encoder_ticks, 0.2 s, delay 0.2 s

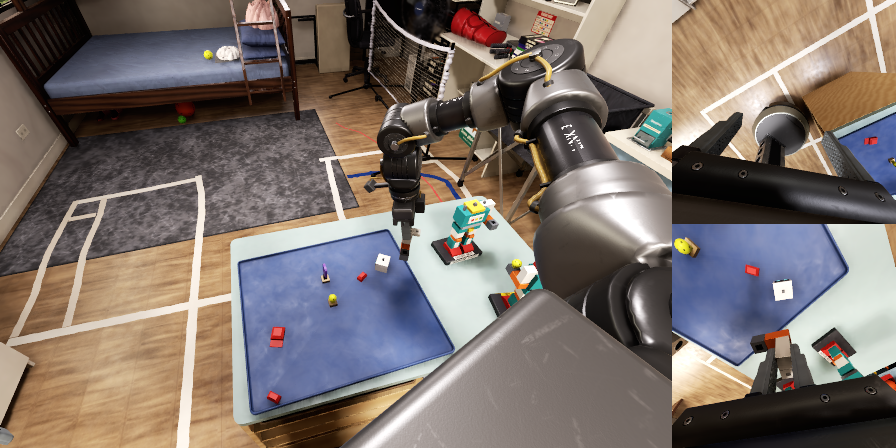R joints 101 51 -131 90 -69 6 -95, 466 -499 190, -15 -13 -98, 67 -75 0, 19. L joints 117 48 -125 133 -67 4 -162, 399 320 300, 0 -1 -100, 48 -88 1, 110. Torso joints 799. Base. Camera 117 -46 777, 58 -39 -72, -56 -83 0
3192,2632,558,3075,1262,2114,971,19,3380,2597,621,3557,1284,2088,204,110,799,0,0,2048

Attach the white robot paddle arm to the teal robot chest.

3255,2743,529,2998,1245,2081,536,0,3376,2597,620,3556,1285,2085,204,110,801,0,0,2048
